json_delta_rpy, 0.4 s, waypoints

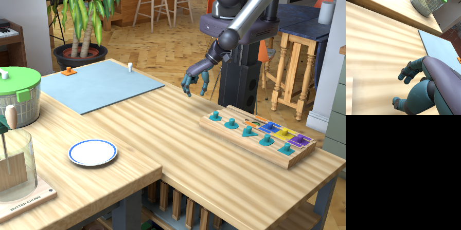R 460 191 95, 2 1 -100, 82 -57 1, 35, tips 15 21 124, 24 72 125, 6 72 125, -10 40 66, -22 39 59. Base. Camera 1577 1157 751, -64 -62 -46, -71 70 4

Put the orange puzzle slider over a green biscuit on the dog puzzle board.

{"arm": {"position": {"x": 38.8, "y": -164.4, "z": 0.2}, "rotation": {"roll": -0.1, "pitch": 0.4, "yaw": -5.1}, "thumb": {"thumb_x": 0.1, "thumb_y": -0.7, "thumb_z": 0.0}, "index": {"index_x": 0.0, "index_y": 0.8, "index_z": 0.0}, "middle": {"middle_x": 0.0, "middle_y": 0.8, "middle_z": 0.0}, "ring": {"ring_x": -0.1, "ring_y": 0.3, "ring_z": -0.7}, "little": {"little_x": 0.6, "little_y": 0.0, "little_z": -0.7}}, "base": {"forward": 0.0, "left": -0.2, "turn_left": 0.0}}
